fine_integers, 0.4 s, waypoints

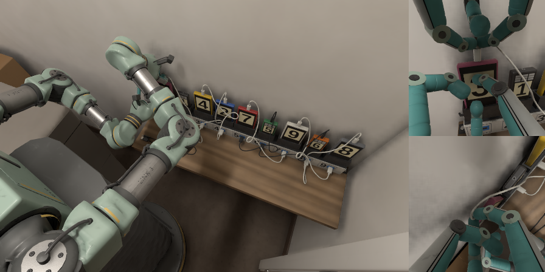R 593 94 1024, 49 7 -87, -84 -22 -49, 12, tips 0 27 99, 8 -2 139, -7 -2 139. L 571 97 968, 100 9 0, 8 -90 42, 10, tips 0 0 147, 16 -10 108, -17 -10 109. Base. Camera 197 -426 1705, 36 31 -88, 58 -81 -5
59330,9440,102358,-21392,16842,-4926,1223,0,2704,9860,756,-216,13938,-717,-199,13947,57105,9743,96792,19965,5343,20306,1005,0,-40,14690,1635,-954,10841,-1697,-1009,10864,0,0,0

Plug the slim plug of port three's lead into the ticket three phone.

59357,9354,100794,-21449,16875,-4883,23,0,2694,9867,-261,36,13567,195,100,13638,57573,9893,96847,19948,5351,20321,1386,0,661,14958,1648,-977,10891,-1687,-998,10848,18,2,3
